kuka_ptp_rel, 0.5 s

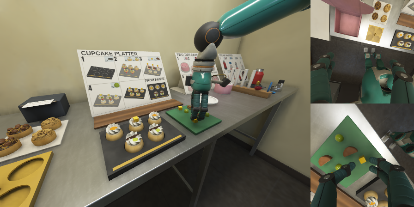R joints 70 98 -78 124 88 -65 -89, 343 -380 49, 0 0 -100, -67 74 0, 31, tips 0 -25 146, 12 24 146, -12 24 147. L joints 117 73 -60 101 -59 115 -26, 382 215 412, -1 -1 -100, 0 -100 1, 126, tips 0 75 145, 12 -74 147, -12 -74 147. Torso joints 470. Base. Head -39 24. Camera 179 -59 235, 71 -58 -41, -63 -77 0

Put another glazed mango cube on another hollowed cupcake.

R: PTP_REL {A1 -1.70, A2 -1.09, A3 -0.70, A4 -0.89, A5 -1.74, A6 2.15, A7 0.10}
R: GRIP(31.3)
